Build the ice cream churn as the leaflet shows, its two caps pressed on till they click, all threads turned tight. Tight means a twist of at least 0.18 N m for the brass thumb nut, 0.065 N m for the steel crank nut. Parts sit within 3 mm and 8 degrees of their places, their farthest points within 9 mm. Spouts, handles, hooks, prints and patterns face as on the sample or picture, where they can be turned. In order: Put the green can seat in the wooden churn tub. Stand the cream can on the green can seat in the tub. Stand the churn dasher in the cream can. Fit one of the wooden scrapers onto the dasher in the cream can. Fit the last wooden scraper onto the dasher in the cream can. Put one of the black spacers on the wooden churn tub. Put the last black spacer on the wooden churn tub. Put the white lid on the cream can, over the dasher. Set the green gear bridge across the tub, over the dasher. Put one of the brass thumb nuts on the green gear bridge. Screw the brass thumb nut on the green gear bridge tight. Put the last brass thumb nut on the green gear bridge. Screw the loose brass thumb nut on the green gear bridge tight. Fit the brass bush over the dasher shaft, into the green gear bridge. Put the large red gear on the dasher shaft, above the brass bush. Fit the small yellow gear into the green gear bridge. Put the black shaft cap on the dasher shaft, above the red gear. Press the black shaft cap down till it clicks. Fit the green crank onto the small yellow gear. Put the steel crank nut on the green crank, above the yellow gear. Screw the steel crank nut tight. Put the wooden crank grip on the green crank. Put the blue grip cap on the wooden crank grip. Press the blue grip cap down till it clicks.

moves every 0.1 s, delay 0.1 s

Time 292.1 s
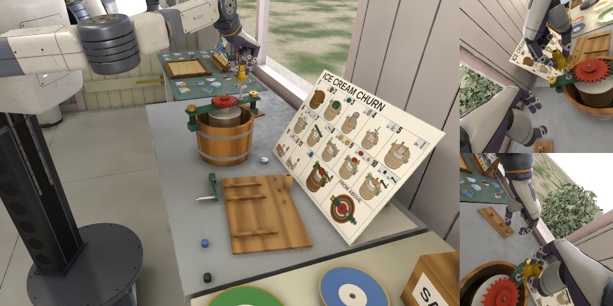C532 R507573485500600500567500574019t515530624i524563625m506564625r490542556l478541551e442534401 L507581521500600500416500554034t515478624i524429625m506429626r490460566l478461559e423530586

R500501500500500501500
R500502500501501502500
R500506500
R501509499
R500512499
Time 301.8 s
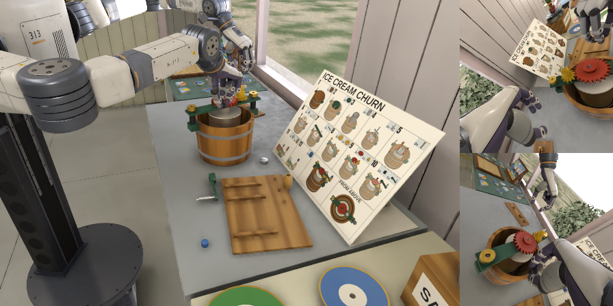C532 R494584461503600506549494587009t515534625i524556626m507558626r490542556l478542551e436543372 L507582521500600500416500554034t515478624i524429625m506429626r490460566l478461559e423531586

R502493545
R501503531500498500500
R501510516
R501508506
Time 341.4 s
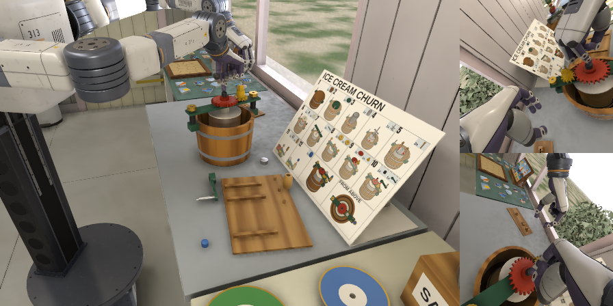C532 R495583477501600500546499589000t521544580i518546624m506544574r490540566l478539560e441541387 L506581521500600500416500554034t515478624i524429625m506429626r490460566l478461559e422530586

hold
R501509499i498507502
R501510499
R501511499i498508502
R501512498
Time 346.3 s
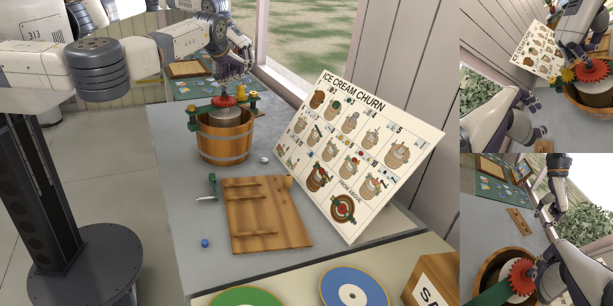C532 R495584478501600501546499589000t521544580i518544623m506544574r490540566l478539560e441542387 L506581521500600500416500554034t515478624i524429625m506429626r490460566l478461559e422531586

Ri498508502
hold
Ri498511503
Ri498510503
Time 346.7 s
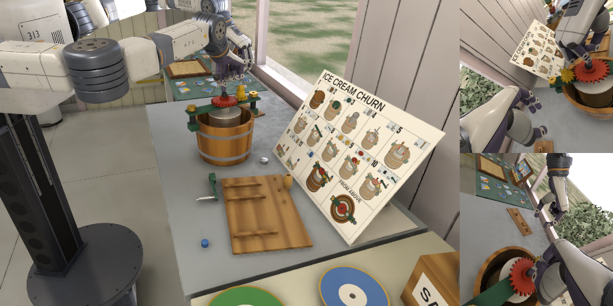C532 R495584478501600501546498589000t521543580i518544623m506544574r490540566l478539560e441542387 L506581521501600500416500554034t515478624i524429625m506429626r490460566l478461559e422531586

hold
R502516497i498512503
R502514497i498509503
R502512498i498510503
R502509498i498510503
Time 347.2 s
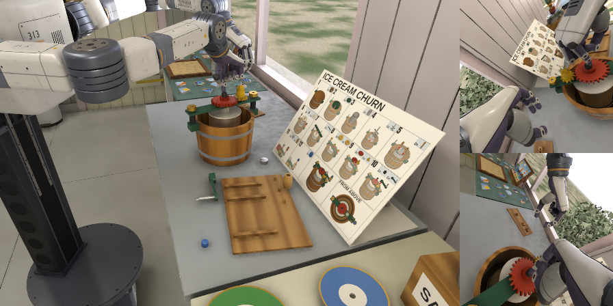C532 R495584478501600501546498589000t521544580i518545624m506544574r490540566l478539560e441542387 L506581521500600500416500554034t515478624i524429625m506429626r490460566l478461559e422531586

R502507498i498511503
R501505498
R501503499i498510503
R501502499
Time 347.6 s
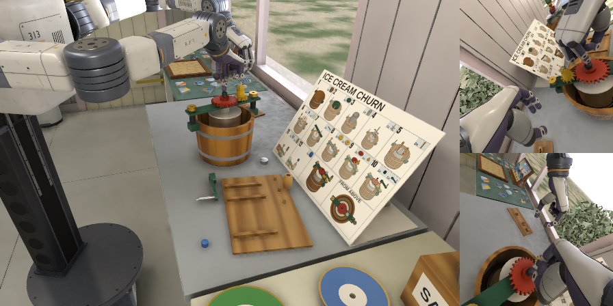C532 R495583477500600500546500589000t521544580i517548625m506544574r490540566l478539560e441541387 L506581521500600500416500554034t515478624i524429625m506429626r490460566l478461559e422531586

R501500500
R501497500i499507501
R500495500i499504501
Ri500499500
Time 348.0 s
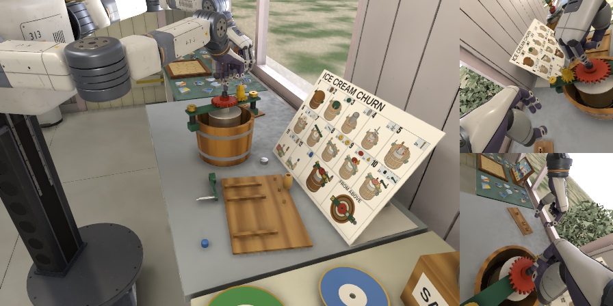C532 R495582477500600500546500589000t521544580i516557627m506544574r490540566l478539560e441541387 L507581521500600500416500554034t515478624i524429625m506429626r490460566l478461559e422531586

Ri501494499
R500500500i501493498
Ri501493498
R500499500
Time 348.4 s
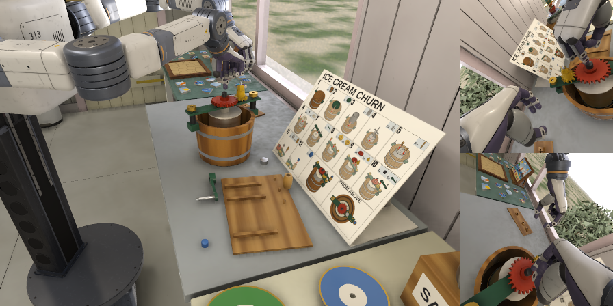C532 R495582477500600500546500589000t521544580i517551625m506544574r490540566l478539560e441540387 L507581521500600500416500554034t515478624i524429625m506429626r490460566l478461559e422531586

R500493500
R500488500
R500490500
hold
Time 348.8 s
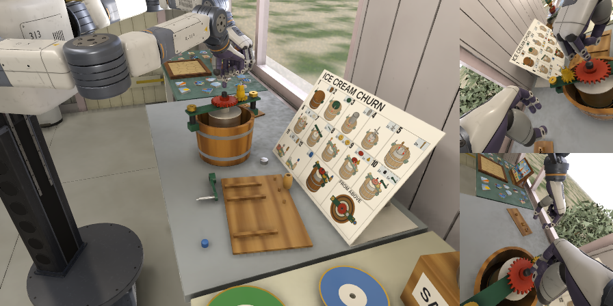C532 R495580477500600500546500589000t521544580i517548625m506544574r490540566l478539560e441539387 L507581521500600500416500554034t515478624i524429625m506429626r490460566l478461559e422531586

hold
R500500500
hold
Rt500500502i500503501m500500501
Rt499499516i499517504m499501511
Rt497482538i501535504m499510532
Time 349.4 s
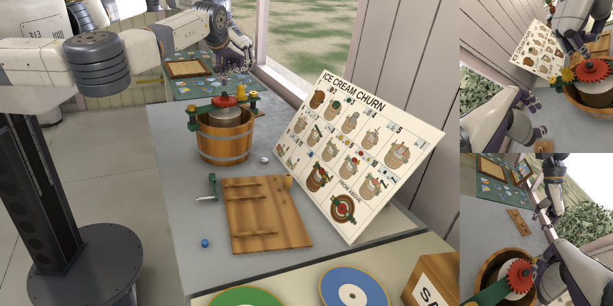C532 R495578477500600500546500589000t521544585i517554626m506543578r490540566l478539560e441539387 L507581521500600500416500554034t515478624i524429625m506429626r490460566l478461559e422531586

Rt495454540i502547499m499539546l501500500
Rt495449524i506538496m501559536
Rt497464506i504519497m501550517
Rt499483498i504512497m501525503
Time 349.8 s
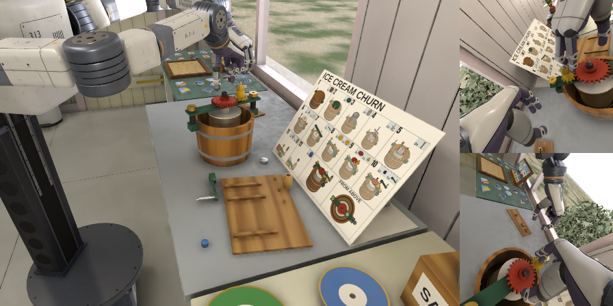C532 R495578477500600500546500589089t515494624i521598627m506598626r490540566l478539560e441539387 L507581521500600500416500554034t515478624i524429625m506429626r490460566l478461559e422531586

Ri503508498m501509500
Rt500497499i502506498m500503499
Rm500502499
hold
Rt500510502i500495501m500494500
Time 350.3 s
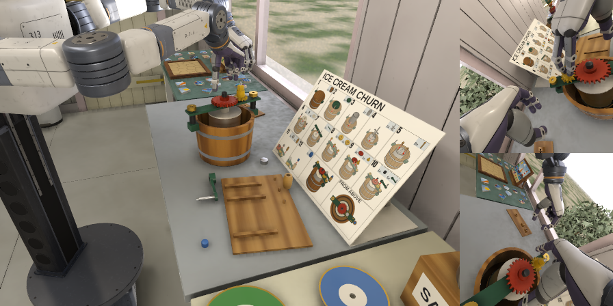C532 R495579477500600500546500589096t515488623i524604625m506606625r490540566l478539560e441539387 L507581521500600500416500554034t515478624i524429625m506429626r490460566l478461559e422531586

Rt500517501i500488500m500488500
Rt500515501m500488500
Rt500511500i500494499m500488500
Rt500513500i500491499m500488500
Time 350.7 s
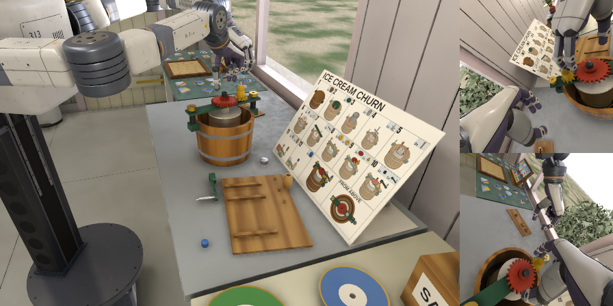C532 R495579477500600500546500589074t515504624i523592626m506594625r490540566l478539560e441539387 L507581521500600500416500554034t515478624i524429625m506429626r490460566l478461559e422531586

Rt500514500i500488500m500488500
Rt500512500i500489500m500488500
Rt500510500i500488500m500488500
Rt500509500i500488500m500488500
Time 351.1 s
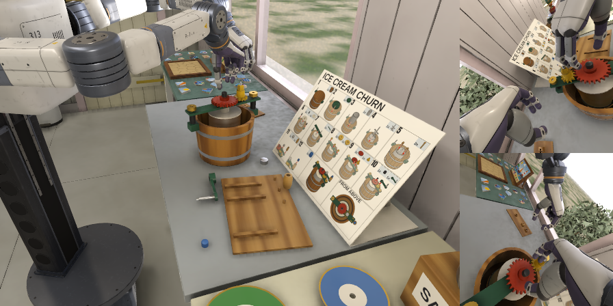C532 R495579477500600500546500589042t515520625i523577626m506577625r490540566l478539560e441539387 L507581521500600500416500554034t515478624i524429625m506429626r490460566l478461559e422531586

Rt500508500i500488500m500489500
Rt501509498i500495499m500495499r500500499l501500499
Rt500503500i500496500m500496500r501500500l501500500
Rt501512497i499493499m500494498r500500499l500500499
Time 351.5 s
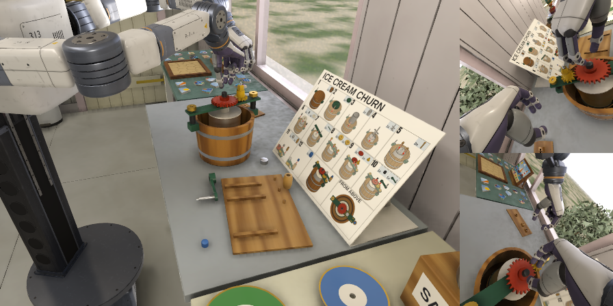C532 R495579477500600500546500589022t516530624i523567625m506567625r490540566l479539559e441539387 L507581521500600500416500554034t515478624i524429625m506429626r490460566l478461559e422531586

Rt499498500i500498500m500499500r500500501l500500501
R500501500l500500501
R499506501m500502501l501500500
R498512501t500498501e500503499
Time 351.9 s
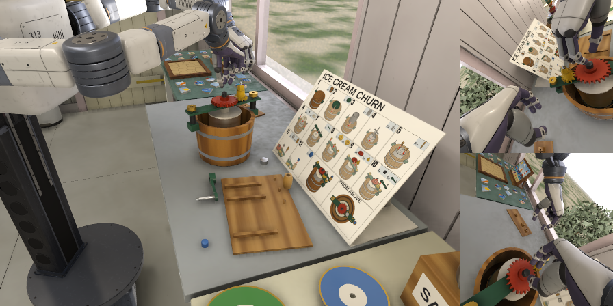C532 R495579477500600500546500589021t515529624i523565625m506565625r490540566l479539560e441539387 L507581521500600500416500554034t515478624i524429625m506429626r490460566l478461559e422531586

R498516501e499504497
R499515500
R500513500
R500510500
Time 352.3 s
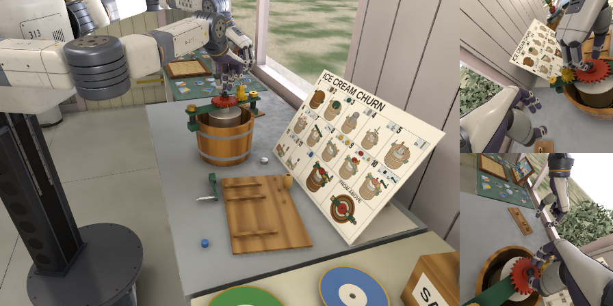C532 R494585477500600500546500589022t515529624i523565625m506565625r490540566l479539560e441541387 L507581521500600500416500554034t515478624i524429625m506429626r490460566l478461559e422530586

R500507500
R500505500
hold
hold
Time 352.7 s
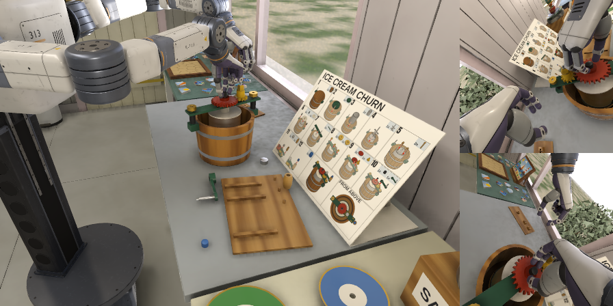C532 R494587477500600500546500589022t515529624i523565625m506565625r490540566l479539560e441542387 L507581521500600500416500554034t515478624i524429625m506429626r490460566l478461559e422531586

hold
Rt500505500i500496500m500496500
hold
Rt500505500i500496500m500495500
Rt500504500i500496500m500495500
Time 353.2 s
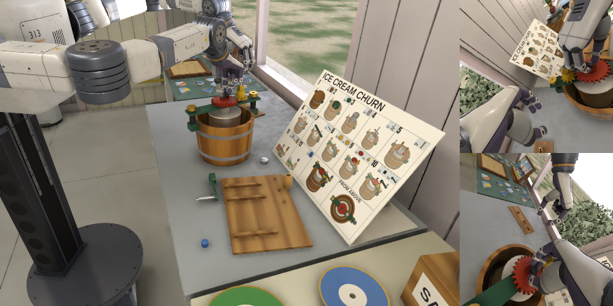C532 R494587477500600500546500589013t515533624i523561625m506561625r490540566l479539560e441542387 L507581521500600500416500554034t515478624i524429625m506429626r490460566l478461559e422530586

Rt500502500i500496500m500495500
Rt500499500i500497500m500501500
Rt500505498i500500499m500499499r500500499l500500499
Rr500500497l500500498
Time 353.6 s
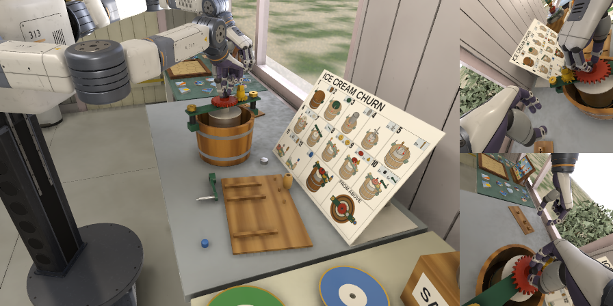C532 R494587477500600500546500589012t515533625i524559625m506560625r490540566l479539559e441542387 L507581521500600500416500554034t515478624i524429625m506429626r490460566l478461559e422530586

Rt501506499i500499500m500497500l500500498
Rm500497499r500500497l500500498
Rr500501498l500501498
Rt500504499i499498499
